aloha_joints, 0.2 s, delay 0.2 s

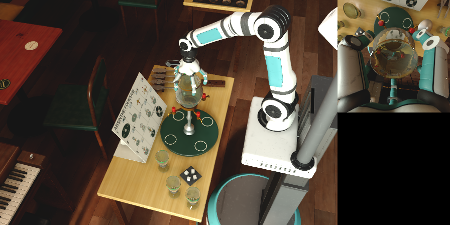R joints 20 11 118 0 51 112, 475 -153 423, 0 0 -100, -67 -74 0, 135, tips 0 -76 147, 72 -23 147, 44 61 147, -44 61 147, -72 -23 147. Torso joints 853. Base. Camera 204 952 1609, 21 -59 -78, -96 -27 -5
[0.353, 0.185, 2.067, -0.003, 0.891, 1.956, 0.85, 0.000, -0.076, 0.147, 0.072, -0.023, 0.147, 0.044, 0.061, 0.147, -0.044, 0.061, 0.147, -0.072, -0.023, 0.147, 0.853, 0.000, 0.000, 0.000]

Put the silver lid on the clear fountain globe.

[0.361, 0.163, 2.049, -0.003, 0.932, 1.947, 0.81, 0.000, -0.069, 0.147, 0.069, -0.022, 0.147, 0.041, 0.057, 0.147, -0.041, 0.057, 0.147, -0.068, -0.022, 0.147, 0.853, 0.000, 0.000, 0.000]
